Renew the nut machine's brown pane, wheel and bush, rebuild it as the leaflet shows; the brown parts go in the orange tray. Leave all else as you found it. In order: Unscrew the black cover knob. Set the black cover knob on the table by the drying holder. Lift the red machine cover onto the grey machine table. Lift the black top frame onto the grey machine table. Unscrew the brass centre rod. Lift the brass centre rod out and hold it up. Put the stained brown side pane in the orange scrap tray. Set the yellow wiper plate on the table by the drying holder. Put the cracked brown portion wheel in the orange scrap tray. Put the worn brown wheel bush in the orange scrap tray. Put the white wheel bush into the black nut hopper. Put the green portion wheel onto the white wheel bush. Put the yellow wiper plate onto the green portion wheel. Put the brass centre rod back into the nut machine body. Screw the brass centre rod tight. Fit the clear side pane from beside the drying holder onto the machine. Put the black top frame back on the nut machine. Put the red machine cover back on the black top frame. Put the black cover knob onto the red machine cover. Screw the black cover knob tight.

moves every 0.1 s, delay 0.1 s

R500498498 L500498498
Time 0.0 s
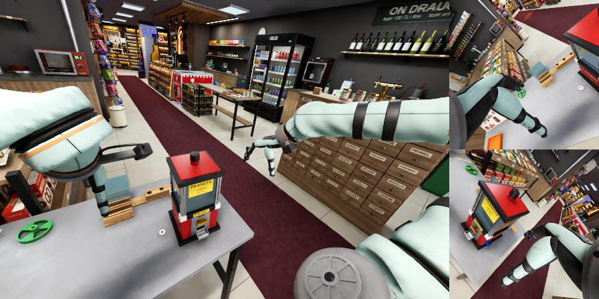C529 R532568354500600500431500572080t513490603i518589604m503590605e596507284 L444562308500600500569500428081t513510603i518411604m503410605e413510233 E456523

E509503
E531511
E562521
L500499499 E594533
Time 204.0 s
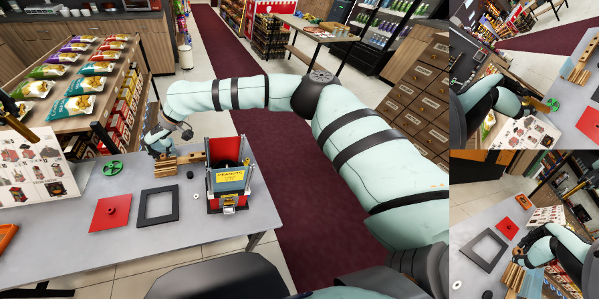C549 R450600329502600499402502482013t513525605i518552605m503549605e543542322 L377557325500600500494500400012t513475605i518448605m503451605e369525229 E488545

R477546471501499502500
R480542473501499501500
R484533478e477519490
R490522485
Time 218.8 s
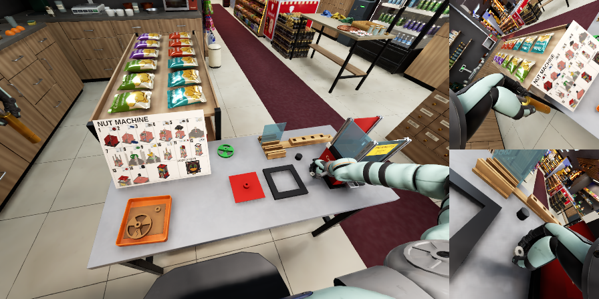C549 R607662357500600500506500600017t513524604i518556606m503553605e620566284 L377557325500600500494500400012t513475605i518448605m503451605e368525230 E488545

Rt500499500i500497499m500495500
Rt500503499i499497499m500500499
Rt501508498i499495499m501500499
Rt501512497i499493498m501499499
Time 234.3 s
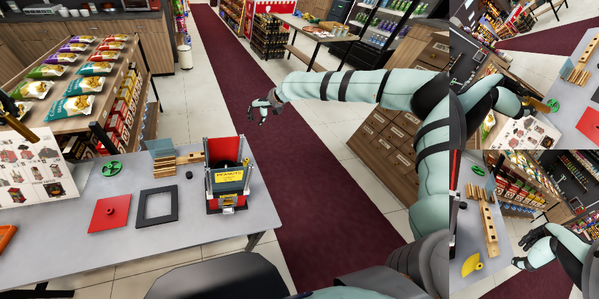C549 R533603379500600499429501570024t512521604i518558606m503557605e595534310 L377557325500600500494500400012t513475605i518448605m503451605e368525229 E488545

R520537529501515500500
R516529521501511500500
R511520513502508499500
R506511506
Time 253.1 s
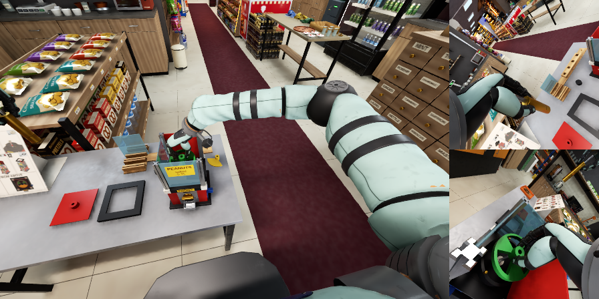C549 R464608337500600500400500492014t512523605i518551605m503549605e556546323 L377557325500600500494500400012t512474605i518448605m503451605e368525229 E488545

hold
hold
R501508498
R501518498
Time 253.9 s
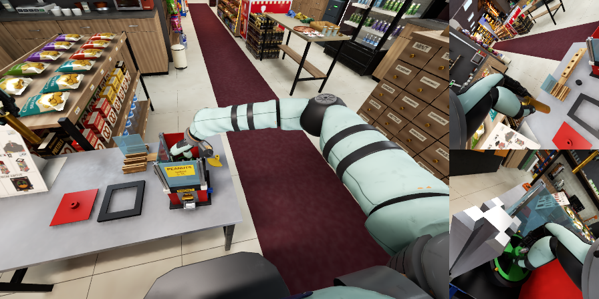C549 R464619337500600500400500492014t512523605i518551605m503549605e554553322 L377557325500600500494500400012t512474605i518448605m503451605e368525229 E488545

R501504499
hold
hold
Lt503485495
Rt502507498i499494498
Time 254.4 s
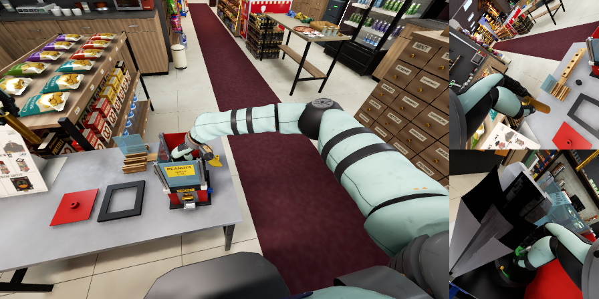C549 R464621337500600500400500492013t512523605i518551605m503549605e554555322 L377557325500600500494500400012t512474605i518448605m503451605e368525229 E488545

Rt501502500i500498500m500499500
Rt500499500i500501500m500501500
Rt500499500i500501500m500502500
Rt500499500i500502500m500503500
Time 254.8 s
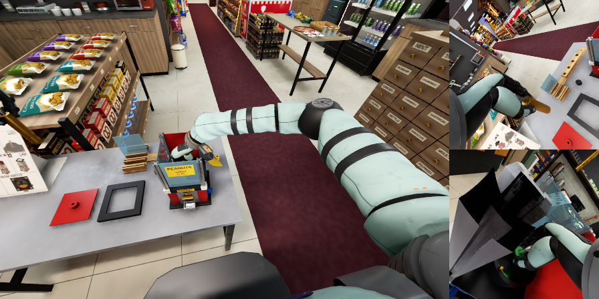C549 R464621337500600500400500492016t512522605i518552605m503549605e554555322 L377557325500600500494500400012t513474605i518448605m503451605e368525229 E488545

Rt500498500i500503500m500503500
Rt500495500i500506500m500507500
Rt501495500i500506500m500509500
Rt501498500
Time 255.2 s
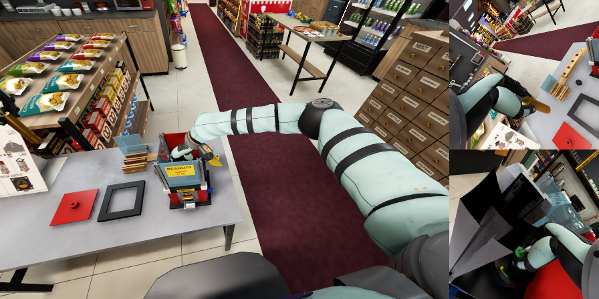C549 R464621337500600500400500492024t512519605i518557605m503555605e554555322 L377557325500600500494500400012t513474605i518448605m503451605e368525229 E488545

Rt501501500
hold
hold
R501496499
R501488499
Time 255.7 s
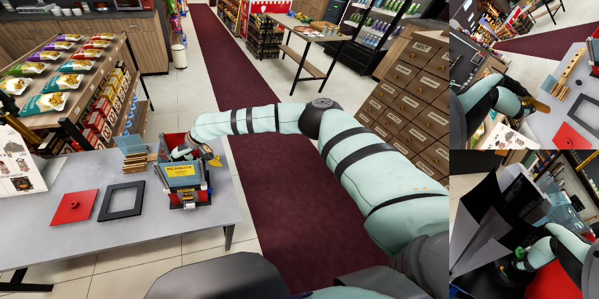C549 R464621337500600500400500492029t513518605i518559605m503560605e554555322 L377557325500600500494500400012t513474605i518448605m503451605e368525229 E488545

R502477499e500484502
R503462498
R508452499
R528461501500504500500
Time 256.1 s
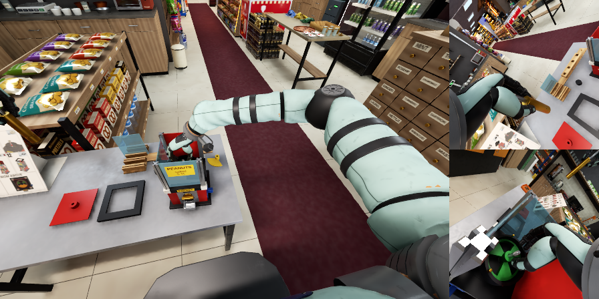C549 R464609337500600500400500492028t513519605i518559605m503560605e556548323 L377557325500600500494500400012t513474605i518448605m503451605e368525229 E488545

R550477503500508500500
R561489505500510500500e552484490
R564497507499511499500
R561505512499512499500
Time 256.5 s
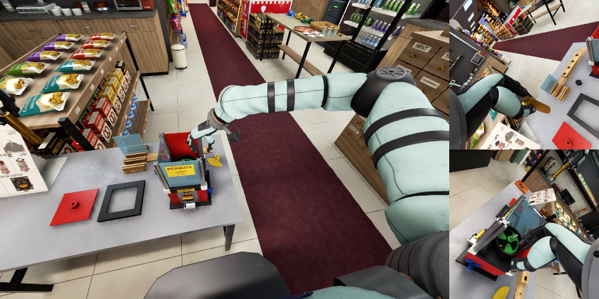C549 R485600340499600501400499505028t513519605i518559605m503560605e574538320 L377557325500600500494500400012t513474605i518448605m503451605e368525229 E488545

R554515519499513499500
R535527530499514500500
R515537538500514500500
R497542541500513499500e475526512
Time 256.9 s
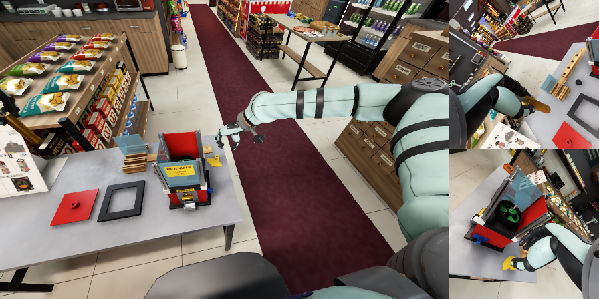C549 R504609351500600500403500525028t513519605i518559605m503560605e589541315 L377557325500600500494500400012t513474605i518448605m503451605e368525230 E488545

R485543540500512499500e463528514
R480543539501511500500e458533512
R480543538502510500500
R481542535502510500500
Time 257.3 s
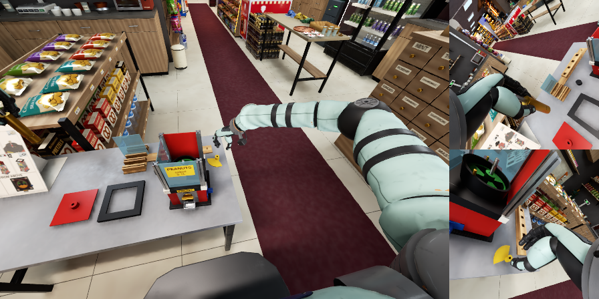C549 R498629368500600498409501541028t513519605i518559605m503560605e576553319 L377557325500600500494500400012t513474605i518448605m503451605e368524229 E488545

R484539530502509500500
R491533518502506500500
R497526506
R499514501
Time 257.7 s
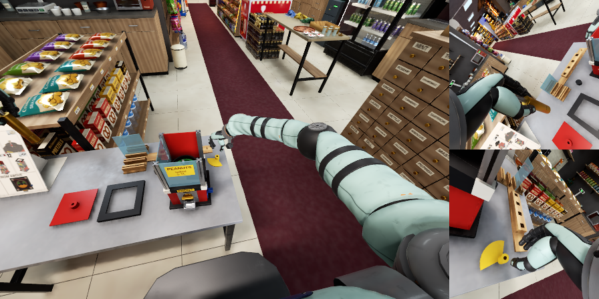C549 R492645379500600499414501551028t513519605i518559605m503560605e558570319 L377557324500600500494500400012t513474605i518448605m503451605e368525229 E488545

hold
hold
hold
hold
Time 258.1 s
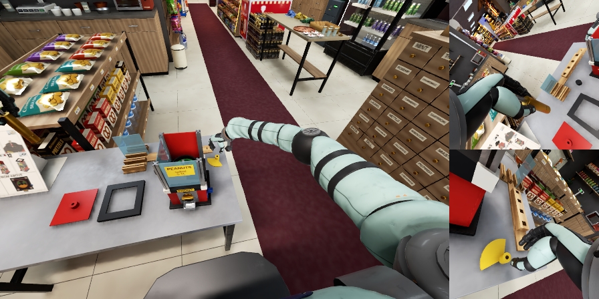C549 R492647380500600500414500551028t513519605i518559605m503560605e555573318 L377557325500600500494500400012t513474605i518448605m503451605e368525229 E488545

hold
hold
R501498498
hold
R501498498
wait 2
R502507498t500497500i500503500m500502500
R502516498500499500500
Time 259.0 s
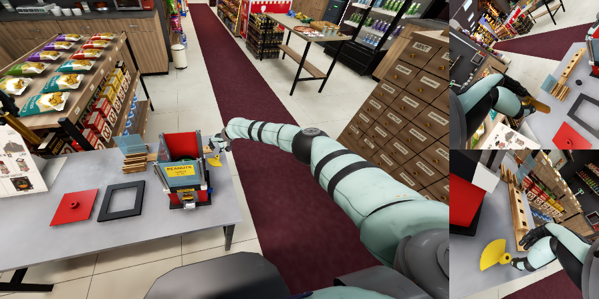C549 R492648380500600500414500551028t513519605i518559605m503560605e555573318 L377557325500600500494500400012t513474605i518448605m503451605e368525229 E488545

R502520499
R501522499
R501518499
R502512498
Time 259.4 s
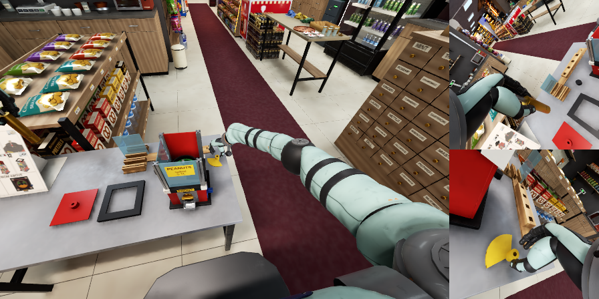C549 R492657380500600500413501550033t513516605i518562605m503562605e547581314 L377557325500600500494500400012t513474605i518448605m503451605e368525229 E488545

R501505497
hold
hold
hold
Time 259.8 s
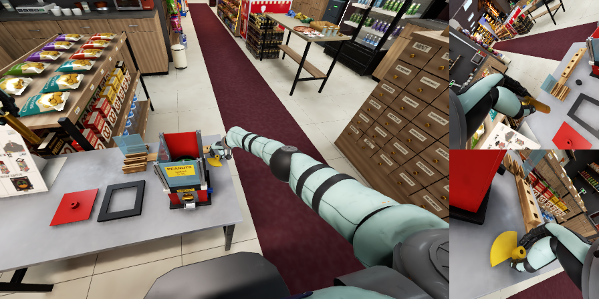C549 R492661380501600500413501550034t513516605i518562605m503562605e541583312 L377557325500600500494500400012t513474605i518448605m503451605e368525229 E488545

hold
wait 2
R502497497
hold
R502497498
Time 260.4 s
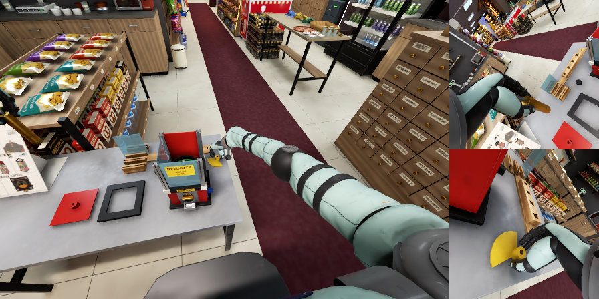C549 R492661380501600500413501550034t513516605i518562605m503562605e542583312 L377557325500600500494500400012t513474605i518448605m503451605e368525229 E488545

R502497498500500501500
Rt500505500i500497500m500497500
Rt500507500i500495500m500495500
Ri500494500m500495500
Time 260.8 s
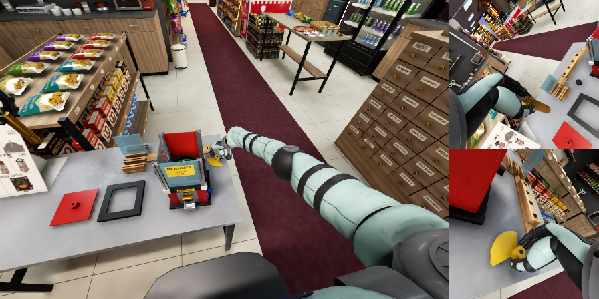C549 R492660380500600500413500550030t513518605i518561605m503561605e543583312 L377557325500600500494500400012t513474605i518448605m503451605e368525229 E488545

Rt500506500i500494500m500495500
Rt500505500i500494500m500495500
Rt500505500i500494500m500495500
Rt500500499i500499500m500495500
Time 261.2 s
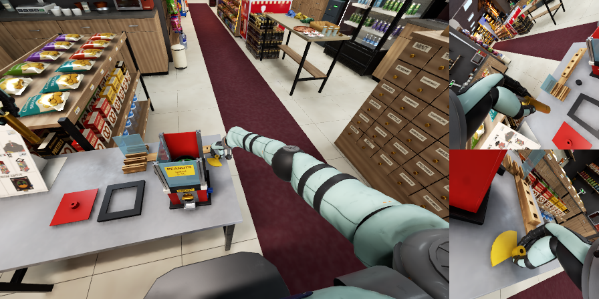C549 R492660380500600500413500550017t513524605i518554606m503554605e543583312 L377557325500600500494500400012t513474605i518448605m503451605e368525229 E488545

Rm500497500
Rt501508498i499495498m500499499
Rt501514497i499491498m500498499
R501497498i499492498
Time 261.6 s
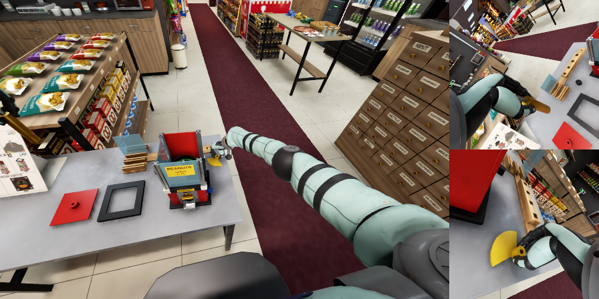C549 R492660380500600500413500550016t513524604i518553605m503552605e543583312 L377557325500600500494500400012t513474605i518448605m503451605e368525229 E488545

R501493498t501511497m501497499
R501488498
R502481499
R502474499t501511497i500492497m500496498
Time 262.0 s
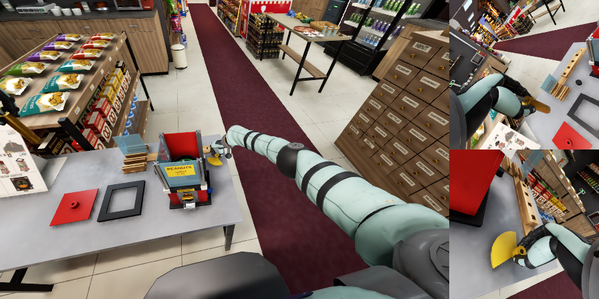C549 R492657380500600500413500550015t513526605i518553606m504553606e546582313 L377557325500600500494500400012t513474605i518448605m503451605e368525229 E488545

R501467498500499501500t501512497i500491497e522476512
R502461497t501514496i499490497m500495498e520471512
R502452497499496500500e519469510
R501445498499493500500e516469508
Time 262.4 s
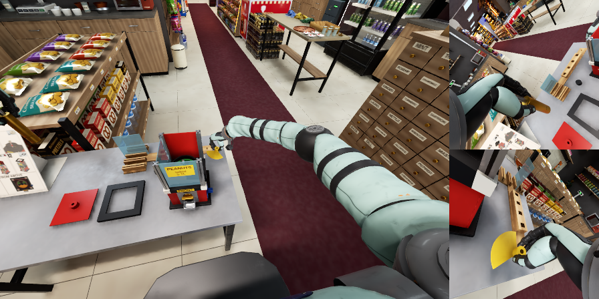C549 R492643380500600500413500549014t513526605i518552606m503553605e556572318 L377557325500600500494500400012t513474605i518448605m503451605e368525229 E488545

R501441499500492501500e513470507
R501438499500491501500
R501437499499491500500
R501437499499491500500
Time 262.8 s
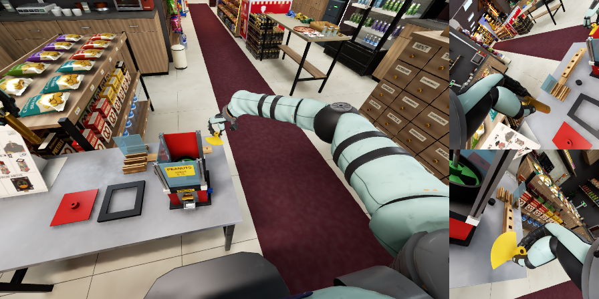C549 R492618380499600501407499538014t512526605i517552606m503553605e564557321 L377557325500600500494500400012t513474605i518448605m503451605e368525229 E488545

R501437499499491500500
R500438498500491500500e497473501
R497439494500491501500e494471501
R494442488499490501500
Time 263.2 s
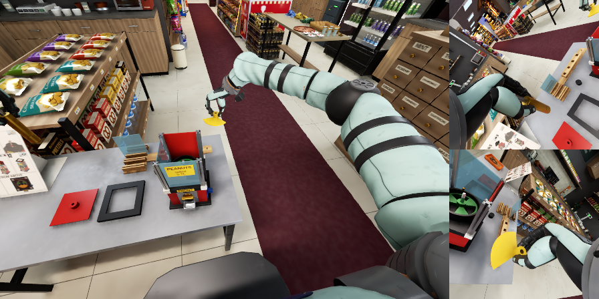C549 R492591379500600501403499525014t512526605i517552606m503553605e565545322 L377557325500600500494500400012t513474605i518448605m503451605e368524229 E488545

R485454474499490500500
R476471460500490500500
R471489453500490500500
R470504451499490500500
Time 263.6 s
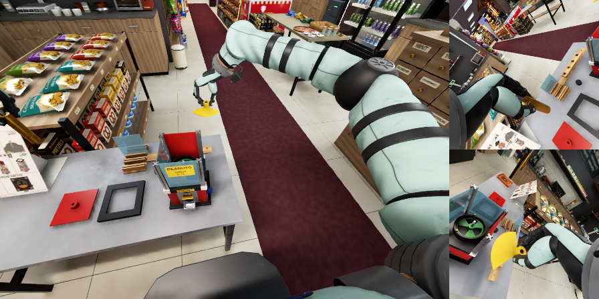C549 R483575366500600501401500511014t512526605i517552606m503553605e565535321 L377557325500600500494500400012t513474605i518448605m503451605e368525229 E488545

R471517453499490500500e490505502
R473528457499491501500e490511502
R476536461499491501500e486516503
R480539466500492501500e485521503
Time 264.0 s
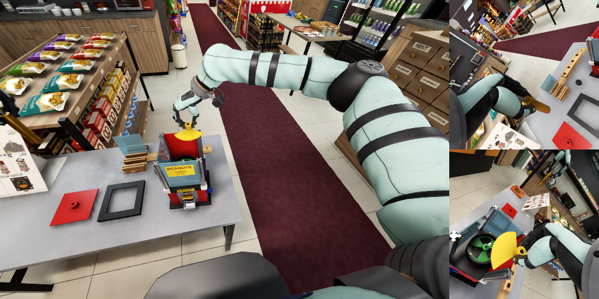C549 R470585347500600500400500496014t512526605i517552606m503553605e562536322 L377557325500600500494500400012t513474605i518448605m503451605e368525229 E488545

R486537475500494501500
R492532483500496500500
R496527490500498500500
R500521496
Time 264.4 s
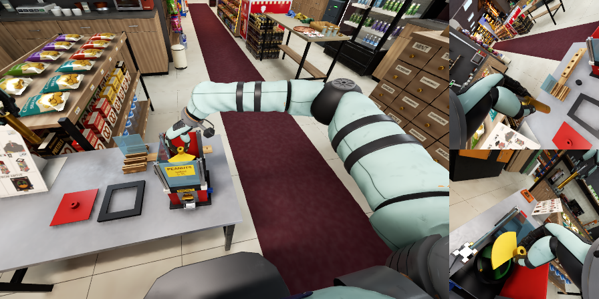C549 R464601337500600500401500488014t512526605i517552606m503553605e557545323 L377557325500600500494500400012t513474605i518448605m503451605e368525229 E488545

R501511498
hold
R502499499
hold
hold
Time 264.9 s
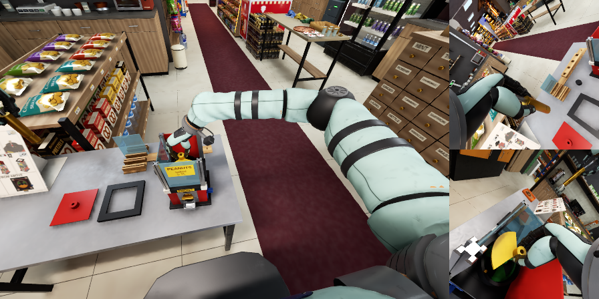C549 R464606337500600500401500488014t512526605i517552606m503553605e557549323 L377557325500600500494500400012t513474605i518448605m503451605e368525229 E488545

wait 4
R502499500
hold
hold
hold
R501499499500502500500
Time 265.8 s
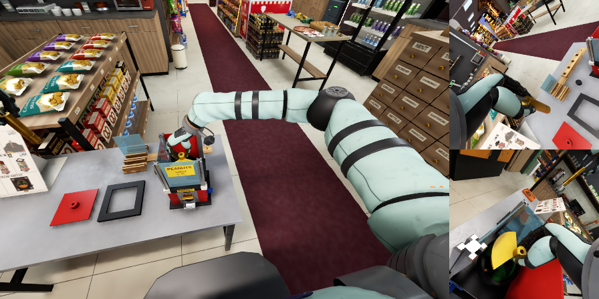C549 R464606337500600500401500488014t512526605i517552606m503553605e557549323 L377557325500600500494500400012t513474605i518448605m503451605e368525229 E488545

R501502498500506500500
R502503498500507500500
R502502498
R501502498
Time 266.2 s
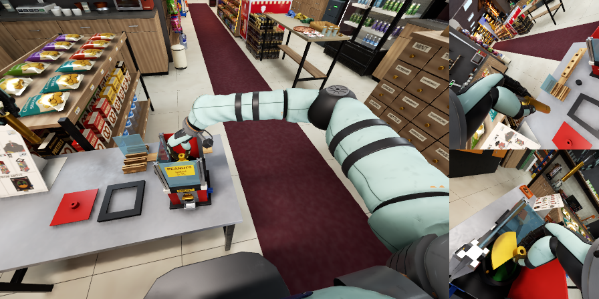C549 R464607337500600500400500495014t512526605i517552606m503553605e557548323 L377557325500600500494500400012t513474605i518448605m503451605e368525229 E488545

R501502499
R501501499
R501501499
R502502499
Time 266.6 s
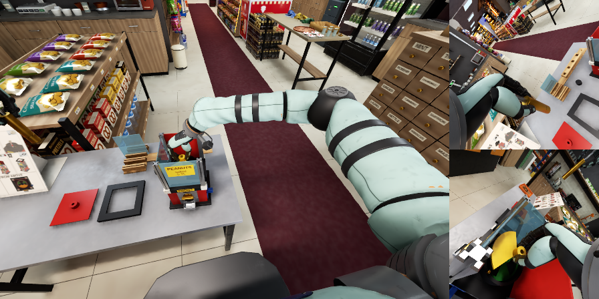C549 R464609337500600500400500495014t512526605i517552606m503553605e557549323 L377557325500600500494500400012t513474605i518448605m503451605e368525229 E488545

R502503499
R501504499
R501504499
R502504499
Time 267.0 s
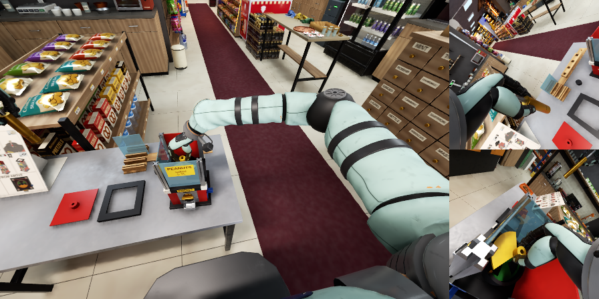C549 R464611337500600500400500495014t512526605i517552606m503553605e557550323 L377557325500600500494500400012t513474605i518448605m503451605e368525229 E488545

R502504499
R501504499
R501504499
R501504499
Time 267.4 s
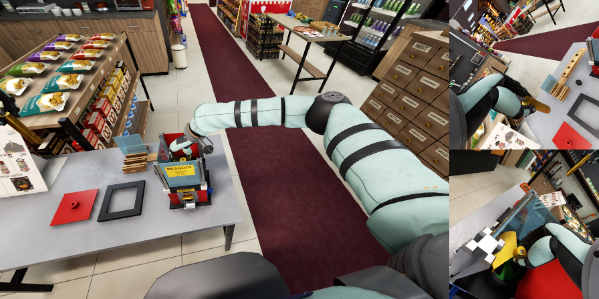C549 R464613337500600500400500495014t512526605i517552606m503553605e557552323 L377557325500600500494500400012t513474605i518448605m503451605e368525229 E488545

R501504499
R501504499
R501504499
R502503499
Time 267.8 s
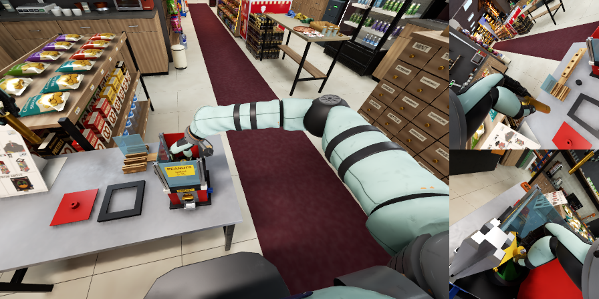C549 R464616337500600500400500495014t512526605i517552606m503553605e556554322 L377557325500600500494500400012t513474605i518448605m503451605e368525229 E488545

hold
hold
R501498499t501511497i500492498m500497499 L511498500500497500500
Rt500504499i500497499m500499499 L522500502500494500500
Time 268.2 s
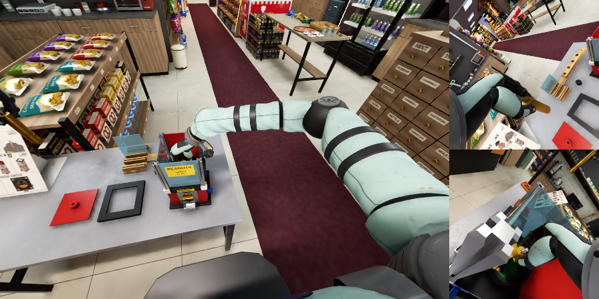C549 R464617337500600500400500495014t512526605i517552606m503553605e556554322 L377557325500600500494500400012t513474605i518448605m503451605e368525229 E488545

Rt500499500i500501500m500501500 L534501504500491500500
R502497499t500499500m500501500 L544502505500488500500
R502490499t500499500i500502500m500502500e499492501 L552504506500485500500
R502480500t500498500i500502500m500502500 L556505507500484500500
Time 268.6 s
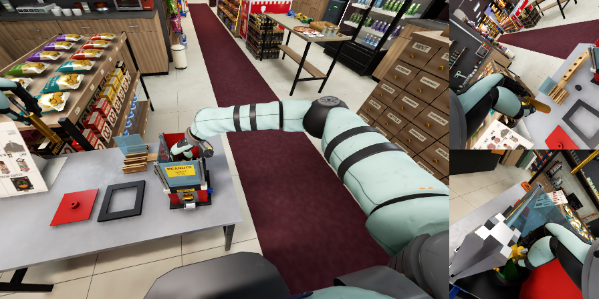C549 R464616337500600500400500495017t512524605i518554606m503554605e556554322 L391559327500600500508500400012t513474605i518448605m503451605e369524234 E488545

R503467500t500495500i500506500m500505500 L558504507500484500500
R508458501500501500500t500495500i500506500m500505500 L558504507500484500500
R521456505500508500500 L558504506501483500500
R534458509500515500500i500501500 L558505506501483500500
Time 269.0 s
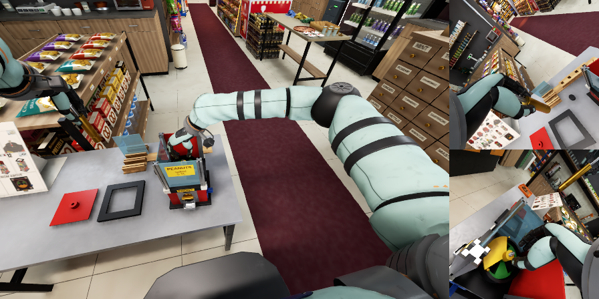C549 R466603337500600500400500496026t512520605i518559606m503558605e559545323 L415562330499600499532499405012t513474605i518448605m503451605e374522251 E488545

R541462512500517500500 L559504507500483499500
R544464513499518500500e536469488 L559504507500483499500
R545466514499518500500 L558505507501484500500
R546468514500519499500 L555506506501484500500
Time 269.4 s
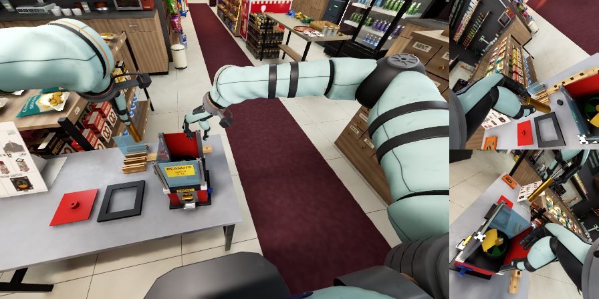C549 R482586343499600500402499521029t512518605i518560606m503560605e574531319 L441565333500600499555499417012t513474605i518448605m503451605e391515272 E488545

R548471514500519499500 L547509505500486500500
R549475515500519500500 L537513503500489499500
R550480516500519499500 L521522501501494499500
R550484516499519499500 L507529499
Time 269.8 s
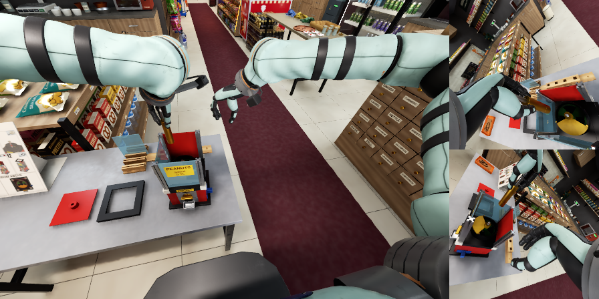C549 R502574350499600500412499548029t512518605i518560606m503560605e590522309 L461570336500600499572500430012t513474605i518448605m503451605e414510285 E488545

R547489515500517499500 L499532499
R542493513500515499500e520496482 L497532499
R533496510500512499500e513496487 L499527498
R523498507500508499500 L499520498
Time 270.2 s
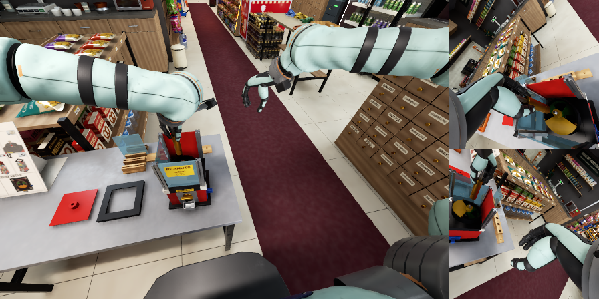C549 R524570357499600500428499569029t512518605i518560606m503560605e602520300 L463585337500600500573500431012t513474605i518448605m503451605e416518290 E488545

R512499503500504499500 L499510498
hold
L499498498
L499498498500499500500
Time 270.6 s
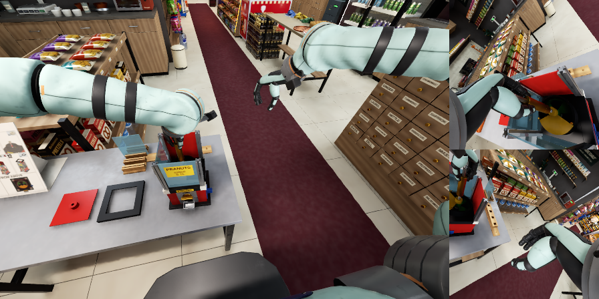C549 R530570359500600500433500574029t512518605i518560606m503560605e604519297 L463591337500600500573500431012t513474605i518448605m503451605e416521291 E488545

hold
R499498498
hold
hold
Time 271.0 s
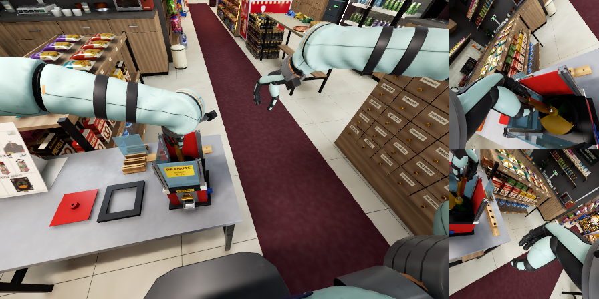C549 R530570359500600500433500574029t512518605i518560606m503560605e605519298 L463591337500600500573500432012t513474605i518448605m503451605e417521291 E488545

hold
hold
R498498498 L498498499
R497498498 L497498499
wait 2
